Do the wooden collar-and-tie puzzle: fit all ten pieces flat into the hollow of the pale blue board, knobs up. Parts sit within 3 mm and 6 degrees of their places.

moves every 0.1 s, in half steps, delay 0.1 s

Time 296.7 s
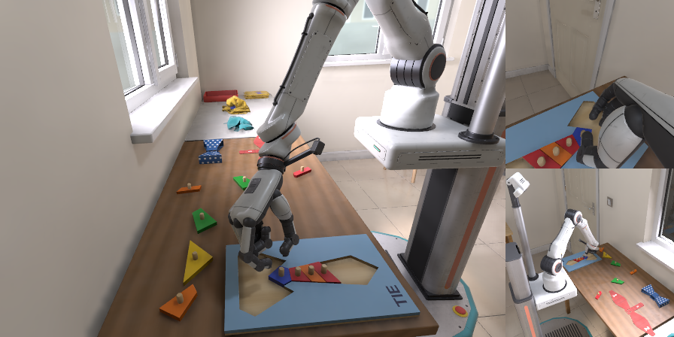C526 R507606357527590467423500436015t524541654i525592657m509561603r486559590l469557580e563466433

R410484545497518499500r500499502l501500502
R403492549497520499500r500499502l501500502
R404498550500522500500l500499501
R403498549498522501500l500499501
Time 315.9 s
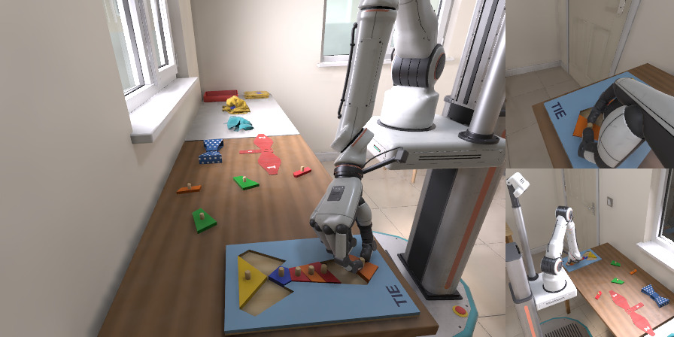C526 R555615361529590468425501434004t525548654i526581657m509564589r485561580l469559572e576460425

R493450511501504502500t500493500m500499508r500498504l500498504
R482442524501510502500t499497500m500500508r500497509l501497508
R459454549500520500500m500500509r500500506l501499504
R440474572500530500500m500499508r500499504l501500502
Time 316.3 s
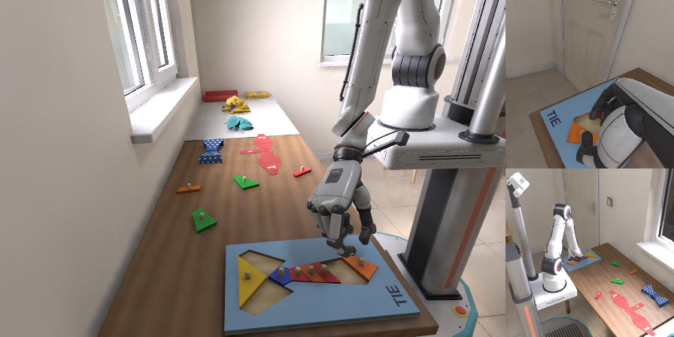C526 R552605364526590466422500438015t525541654i525591657m509563598r486558586l469556578e582453431

R429488585500536500500r500500503l501500502
R427498593500538500500r500500503l500501504
R429502596500538500500r500500503l501500502
R431500600503538501500m500500501r500500503l501500503
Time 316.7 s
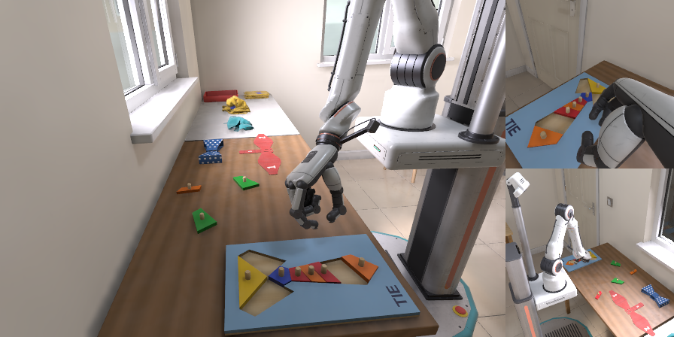C526 R535603383517590460408500461014t524542654i525592657m509562605r486558591l469556582e581449441

R438500600503538501500
R439500602503540501500r500499502
R442500603503540501500l500499501
R444500606503540501500
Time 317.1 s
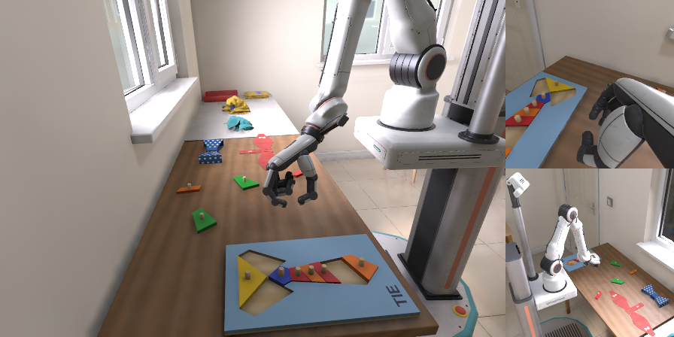C526 R521603404505590457401501489014t524542654i525592657m509561605r486557594l470556584e578448450

R449502608503540501500
R453502610503540501500
R455502611503538501500
R456500613504540502500
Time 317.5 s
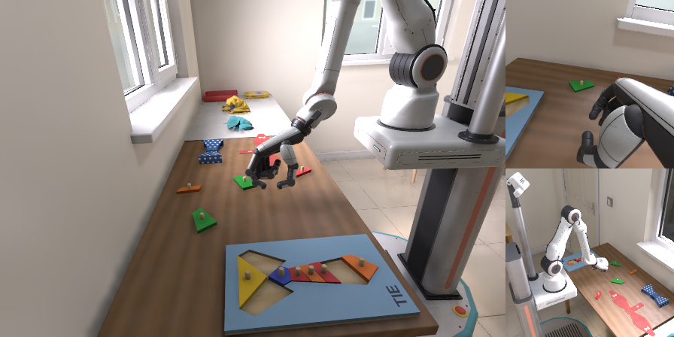C526 R509603427493590457402501518014t524542654i525592657m509561605r486557594l469555585e576448458

R459500614504540500500
R463500612504538500500
R465500612503538501500
R470502605503536501500
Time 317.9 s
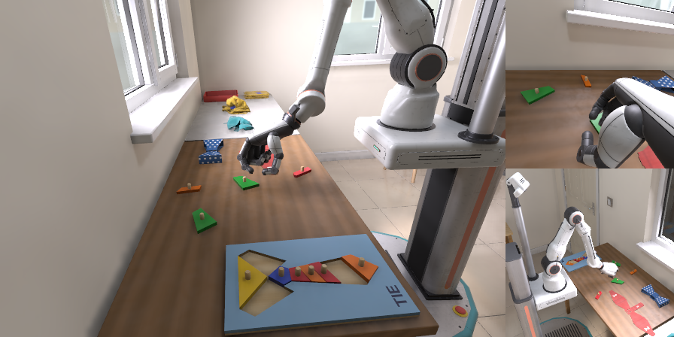C526 R499603452482590461411501545014t524542654i525592657m509561605r486557594l469555585e575449465

R476508587503530501500
R483514563504522500500
R492520535504512500500
R496522514
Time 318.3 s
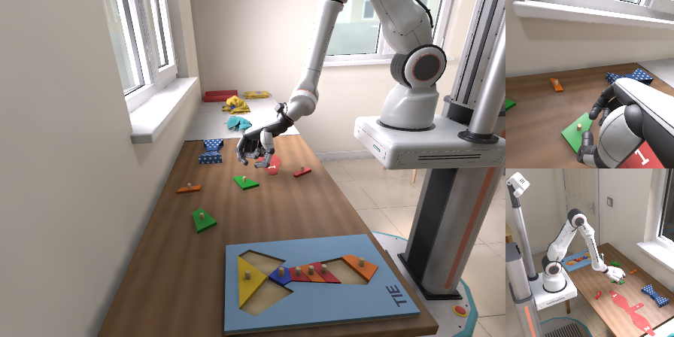C526 R494605468475591466421501561014t524542654i525592657m509561605r486557594l469555585e572450471

R499516503
R503506501501502502500
R503500501
hold
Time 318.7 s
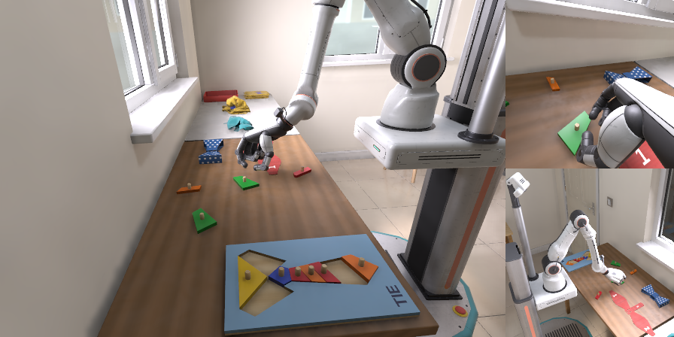C526 R494608469474591467422500562014t524542654i525592657m509561605r486557594l469555585e569453471

R500500500
R494506497
R486516492
R478528485
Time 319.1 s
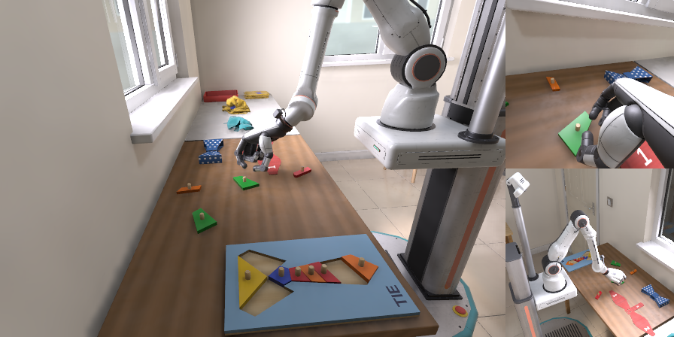C526 R493609469474591467422500562014t524542654i525592657m509561605r486557594l469555585e568454471

R474536483t500503500i500497499
R482532485t500505500i500494499
R492522491i500495500
R497510495i500495500
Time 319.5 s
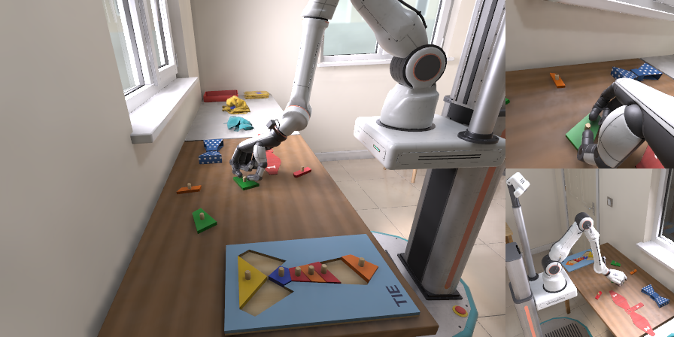C526 R488616465474591467422500562009t524545654i525588656m509561605r486557594l469555585e560460469

Rt500502500i500495500
Ri500495500
Rt500503500i500495500
Rt500503500i501495500
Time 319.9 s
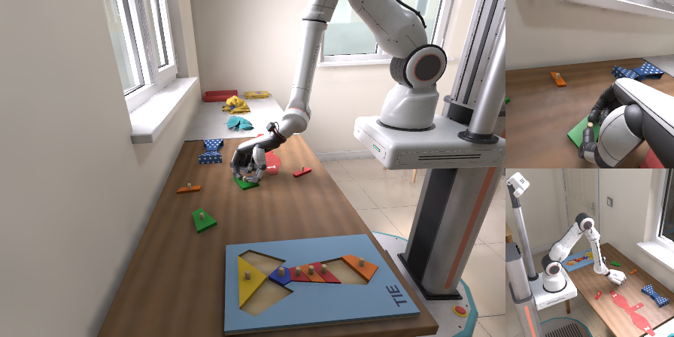C526 R487617465474591467422500562003t524548654i525583657m509561605r486557594l469555585e559461468

Rt500504500i501495500
Rt500504500i501495500
Rt500501499i500498498m500500499r500500499
R503492501t501503498i501496497m500500496r500501496l501501497
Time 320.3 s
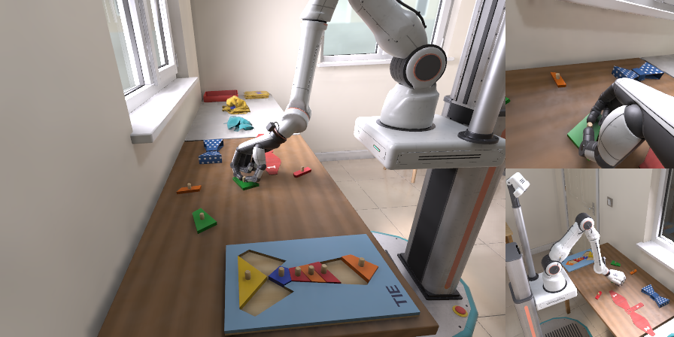C526 R487617465474591467422500562000t524550655i526579658m509561605r486557594l469555585e559461468

R503484501t501506497i501494496m500499495r500500496l501501496
R500472500t501506497i501495497m500500495r500500496l502501496
R500464500t501507497i501494497m500500495r500500496l501501496
R503468501m500500495r500500496
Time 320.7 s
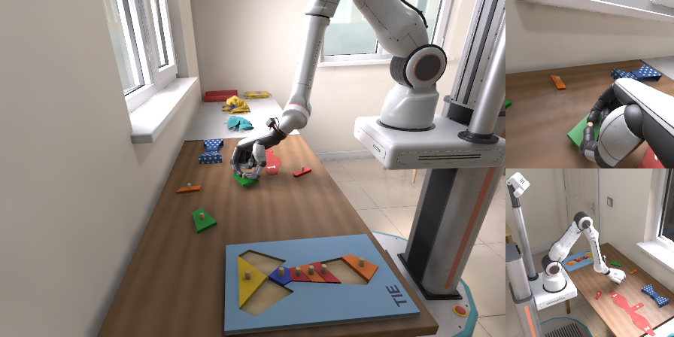C526 R487613465474591467422500562000t524550654i526579656m509561600r486557589l470556581e562459468

R503478501t501506498m500500496r500501496l500501497
Rm500500496r500501496l500501497
R500496500m500500496r500501496l500501497
hold
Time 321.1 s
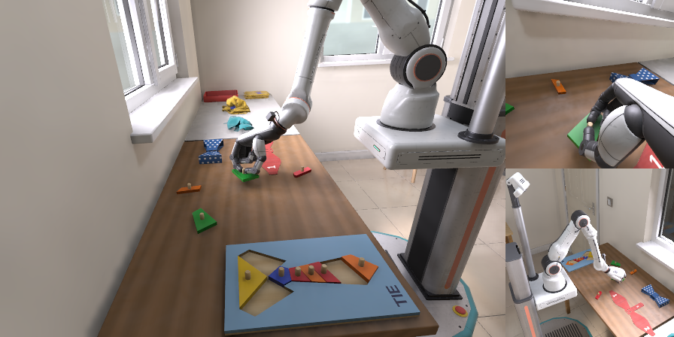C526 R488609465474591467422500562000t524551654i526579656m509561594r486558584l470558576e566455468

Rm500501496r499501496l500501497
R503496501
R503486498
R503474489m500502499r500502499l500501499
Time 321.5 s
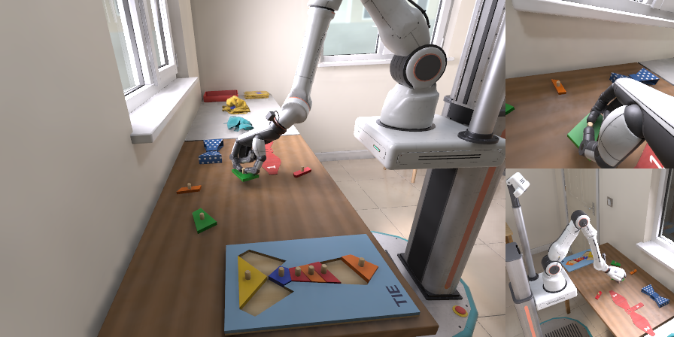C526 R488609465474591467422500562000t524551654i526579656m509562590r486559580l469559573e566455468

R506470462500496500500
R510474430500494500500
R513484402500490500500
R515492385500488500500
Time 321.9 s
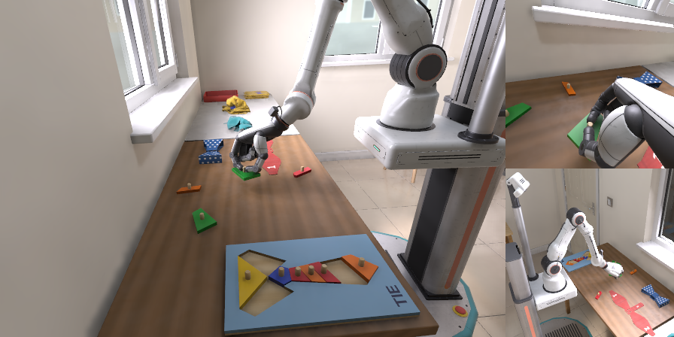C526 R489603454475591466420500560000t524551654i526579656m509564589r486560580l469560573e571451464

R515498381500488500500
R515498381500488500500
R514500381499488498500
R515498383497488499500
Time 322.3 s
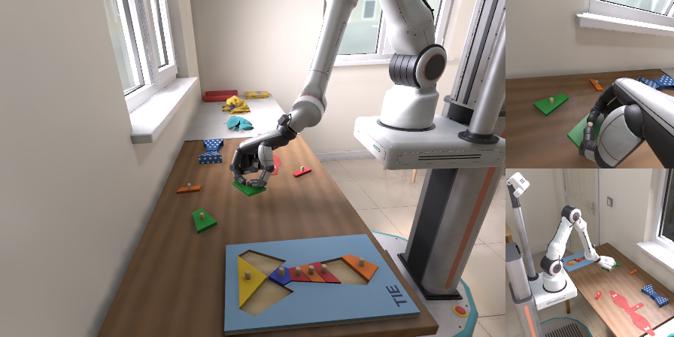C526 R492603427478591466415499553000t524551654i526579656m509564589r486560580l469560573e574451451

R514498381497488499500
R514496384498488501500
R514498384498488501500
R514498384497488499500
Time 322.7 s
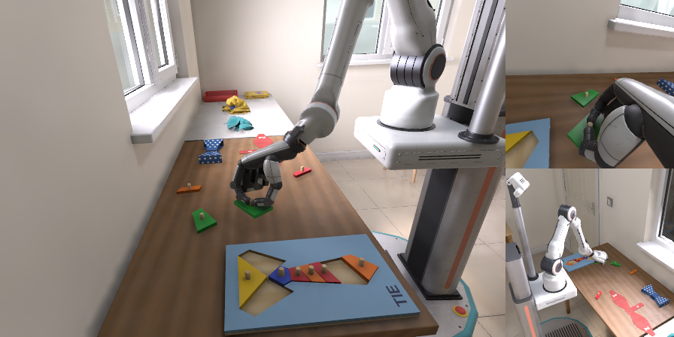C526 R496603401480591464411499546000t524551654i526579656m509564589r486560580l469560573e576453439

R513496379497488499500
R515500385500488500500
R513516402500490500500
R511530427497492499500
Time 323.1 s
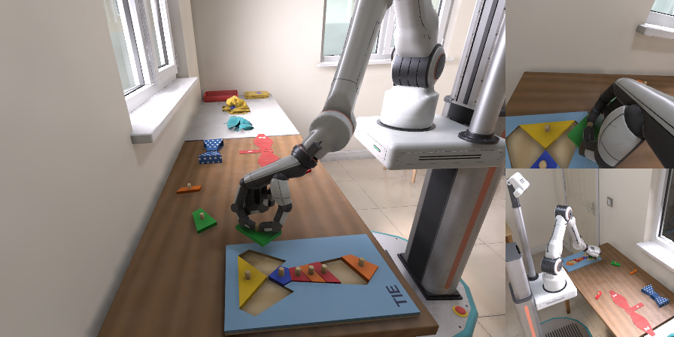C526 R499604375484591463408499538000t524551654i526579656m509564589r486560580l469560573e579457427

R506534462
R501528490
R499516503
hold
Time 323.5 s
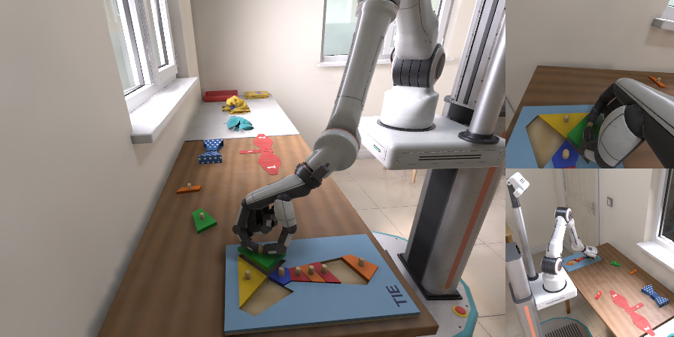C526 R500611367485591461407500536000t524551654i526579656m509564589r486560580l469560573e576463420

hold
hold
R503500501
hold
R502502499
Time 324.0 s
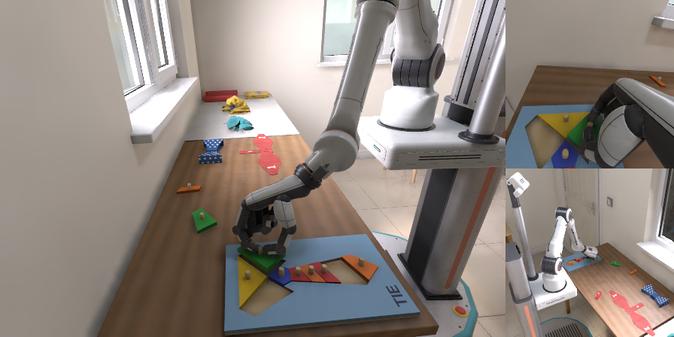C526 R500611367485591461407500536000t524551654i526579656m509564589r486560580l469560573e576464420

R502504499
R503508501502500499500
R501508502
R501508502
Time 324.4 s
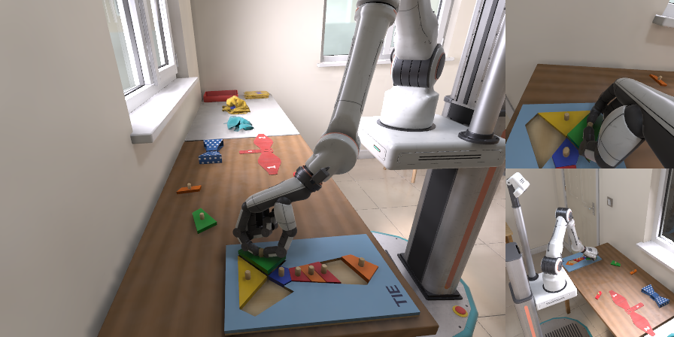C526 R500613367485591462407500536000t524551654i526579656m509564589r486560580l469560573e575465419

R501510502
R501508502
R504506502
hold
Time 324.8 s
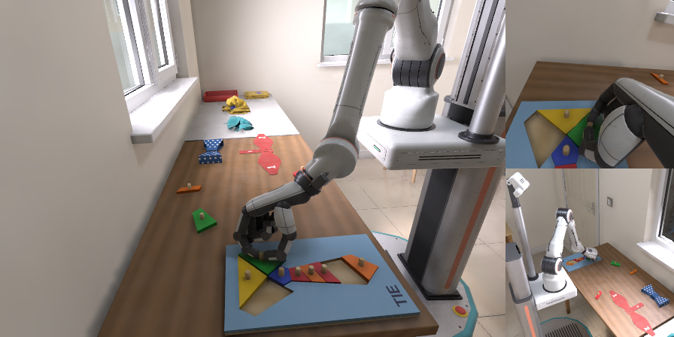C526 R500615367485591462407500536000t525551654i526579656m509564589r486560580l469560573e574466418

R501498502
hold
hold
Rt501505498i500495498
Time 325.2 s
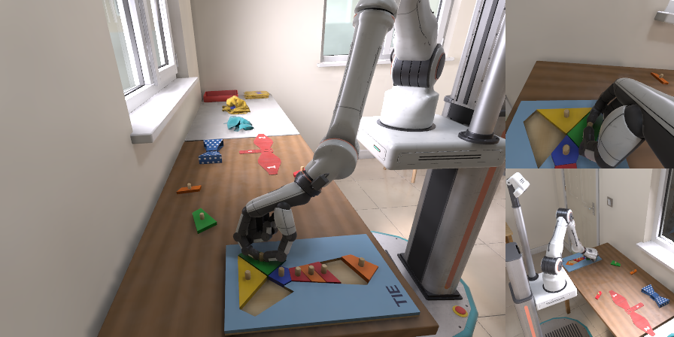C526 R500616367485591462407500536000t525551654i526579656m509564589r486560580l469560573e574467418

R501500502t500502499i500498499
Rt500499500i500501500
Rt500499500
Rt500498500i500502500
R503496501t500498500i500502500
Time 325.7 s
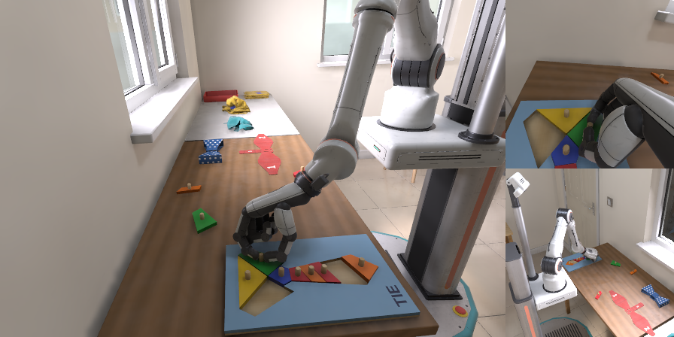C526 R500616367485591462407500536002t524549654i526580657m509564589r486560580l469560573e574467418

R503486501t500494501i499508500m500499502r500499502l500499502
R501472502t500491501i499511500m500499508r500498506l500500504
R495452507498504501500t500494500m500497511r500498505l500498505
R489442518498512501500m500498511r500498509l501497508
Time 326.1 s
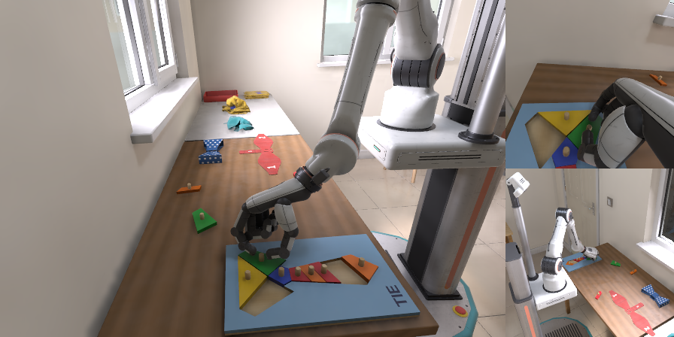C526 R500612367485591462407500536013t524542655i525589657m509563594r486559584l468559575e575465419

R476450535500526500500i499501500m499500508r500499507l502496505
R463468551500538500500r500499506l501499503
R454486564500548500500m500501503r500500503l501500502
R449496571500554500500r500500503l500500503
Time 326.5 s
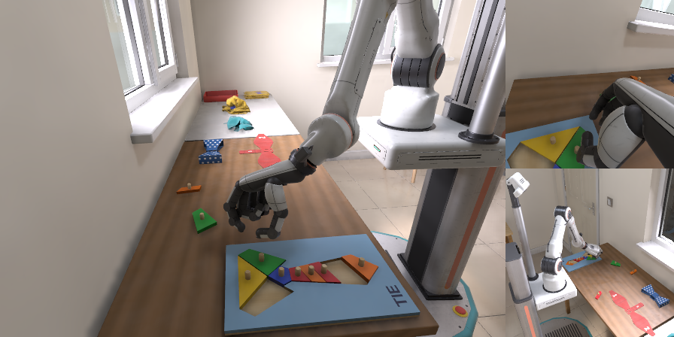C526 R493603376477591465417500556015t524541654i524592657m509562604r486557592l470556581e578460423

R445500573501556502500m500500501r500500502
R444500571499556503500
R443500574499556503500
R444500571501556502500
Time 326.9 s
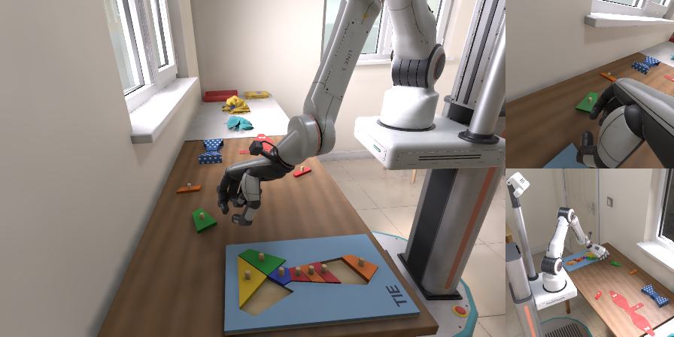C526 R480602391463590476447501585015t524541654i524592657m509562605r486557594l469556584e573464423

R447500568501554502500
R454502561501548502500
R463508549503538501500
R474516536503526501500
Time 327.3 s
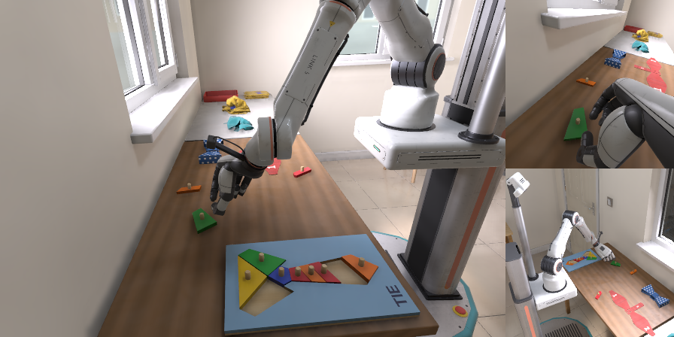C526 R469603406457590491482501598015t524541654i524592657m509562605r486557594l469556584e565471423

R486522520501514502500
R498522508
R502512503
hold
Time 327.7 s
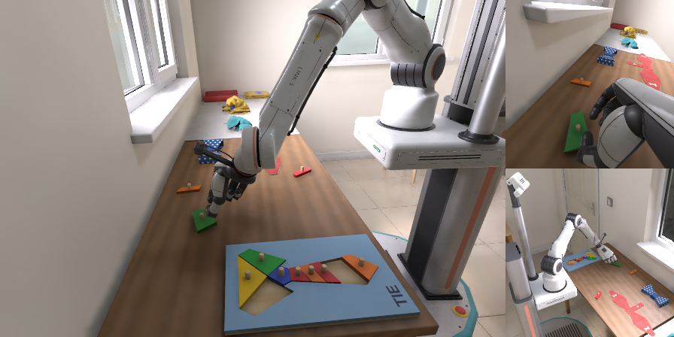C526 R466608410456590496491500600015t524541654i524592657m509562605r486557594l469556584e560477422

hold
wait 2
R493506504
R482514506
R474526508
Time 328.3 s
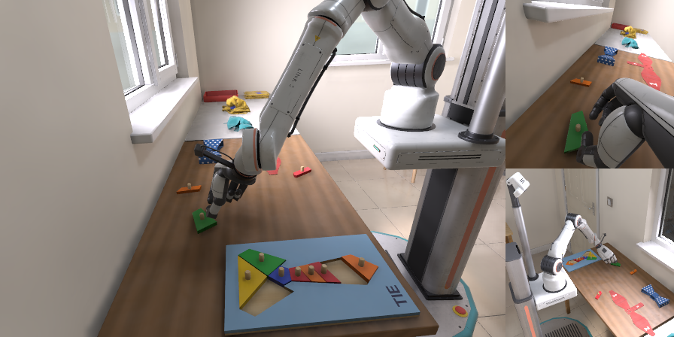C526 R465608410456590496491500600015t524541654i524592657m509562605r486557594l469556584e559478422

R472532507t500503501i500497500
R477530504t500505500i501495500
R488520503i501495500
R497508502t500503500i501494500
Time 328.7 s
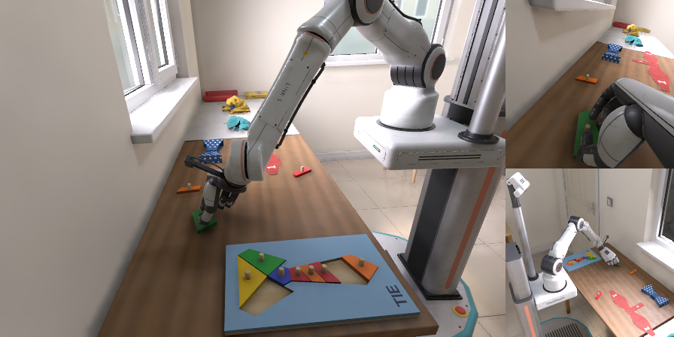C526 R459615411456590496491500600012t524543655i525590657m509562605r486557594l469556584e555486422

R501500502t500502500i500495500
Rt500502500i500495500
R503498501t500503500i500494500
Rt500503500i501494500
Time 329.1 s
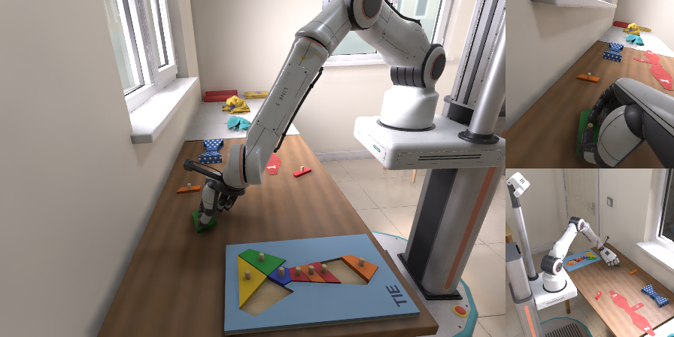C526 R459616411456590496491500600005t524547655i525584657m509562605r486557594l469556584e554487421

Rt500504500i501494499
Rt500504500i501494499
R501496502t500501499i500498498
R501490502t501503498i501496497m500500498r500501497l501500498
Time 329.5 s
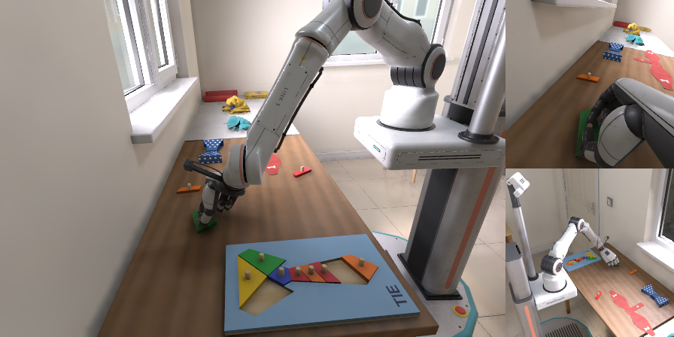C526 R459616411456590496491500600000t524549655i526579657m509562605r486557594l469556584e554487421

R501484502t501505497i501494496m500500495r500500496l501501496
R503472501t501506497r500500496
R503462501t501507497i501493497m500500495r500500496l501501496
R501464502m500500496r500500496l501501497
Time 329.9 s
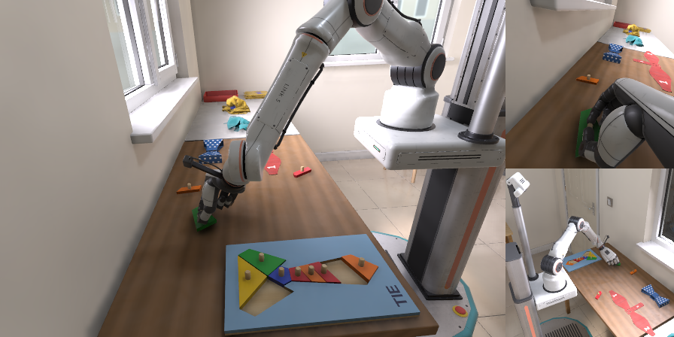C526 R459614411456590496491500600000t525550654i526578656m509562601r486557590l470556581e555485422

R501478502m500500496r500500496l501501497
R501490502m500500496r500501496l500501497
Rm500500496r500501496l500501497
Rm500500496r499501496l500501497
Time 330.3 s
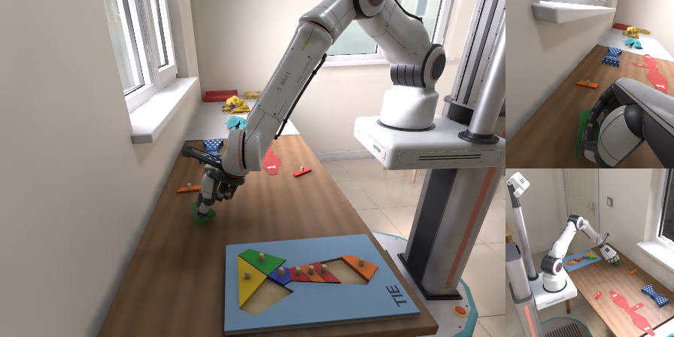C526 R459608411456590496491500600000t525550654i526578656m509562596r486557586l470558577e557482423

Rm500500496r499501496l500501497
R501496502
R503486501m500501497r500502498l500501498
R505474497500496500500
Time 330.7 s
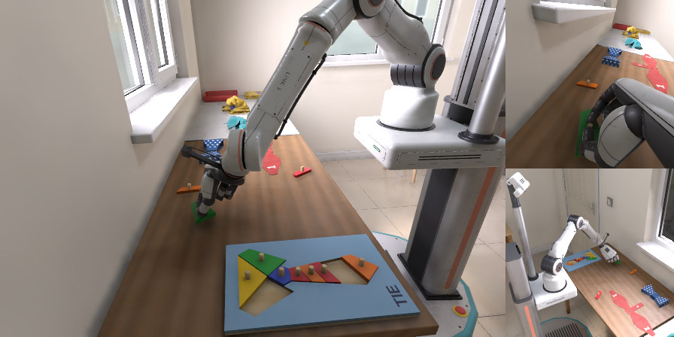C526 R459608411456590496491500600000t525550654i526578656m509562591r486558581l469559573e557482423

R515470482500484500500
R526474464500470500500m500501499r499502499
R536484447500456500500
R542492437500448500500
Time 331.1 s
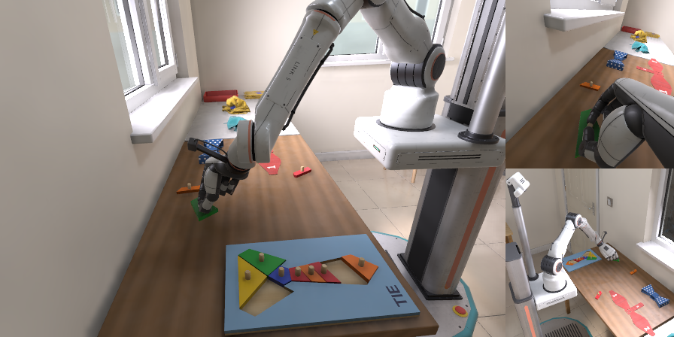C526 R461603406457590491479500598000t525550654i526578656m509563589r486560580l469560572e561475423

R546496432500444500500
R546498432498442501500
R547498429498440501500
R545498430497442499500
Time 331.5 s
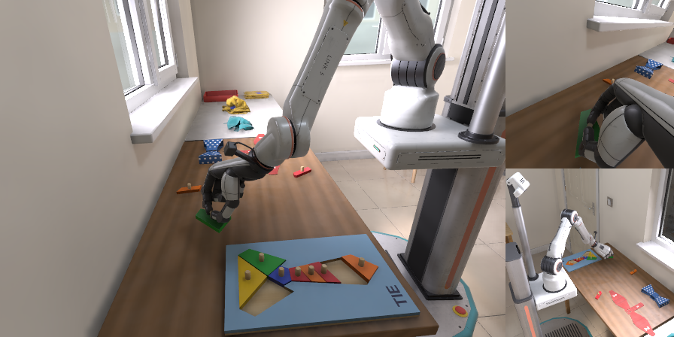C526 R471603390464590474441499581000t525550654i526578656m509564588r485561580l469560572e568467424

R546498427497442499500
R545498430497442499500
R543496434497446499500
R538496439497448499500
